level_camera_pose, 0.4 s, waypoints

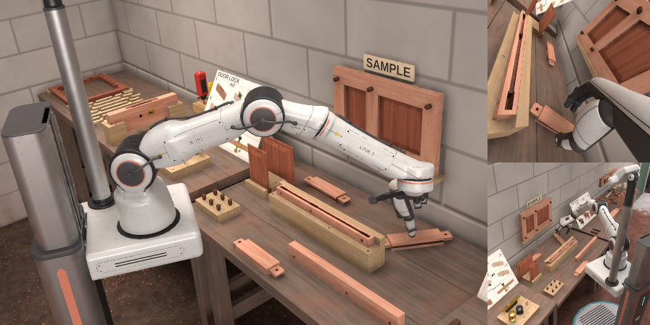R 386 941 1356, 20 98 10, 0 -10 99, 66, tips 21 22 177, 33 109 179, 9 110 178, -14 57 93, -30 55 85. Base. Camera 1044, -5 46 89, 99 10 0
R596735589520598510500490599066t500500500i500500500m500500500r500500500l500500500 B500500500

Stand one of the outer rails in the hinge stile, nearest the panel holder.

R602745595514599501493500600066l501500500
